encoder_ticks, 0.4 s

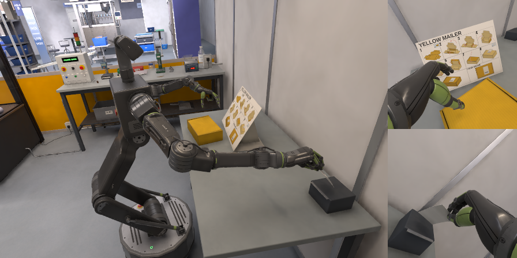R joints 26 76 -37 72 -37 -18 110, 571 -677 975, 63 -42 -65, 66 -16 74, 0, tips 15 42 124, 24 54 124, 6 52 126, -10 43 56, -22 42 51. L joints 47 47 -42 107 67 -57 31, 525 122 969, 0 -46 -89, -93 32 -17, 85, tips 15 4 125, 24 -97 126, 6 -97 125, -10 -40 66, -22 -39 60. Torso joints 416. Base. Camera -82 -1120 1530, 31 82 -47, 92 -39 -8
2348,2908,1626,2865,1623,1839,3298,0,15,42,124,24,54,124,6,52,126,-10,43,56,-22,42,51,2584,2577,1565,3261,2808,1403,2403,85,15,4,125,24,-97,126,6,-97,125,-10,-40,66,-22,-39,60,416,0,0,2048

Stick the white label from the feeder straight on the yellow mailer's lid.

2253,2996,1603,3142,1717,1609,3268,0,16,53,120,22,48,122,6,45,122,-10,43,56,-21,41,51,2658,2557,1516,3210,2893,1293,2235,53,15,-14,125,24,-82,125,6,-83,125,-10,-40,66,-21,-39,60,416,0,0,2048
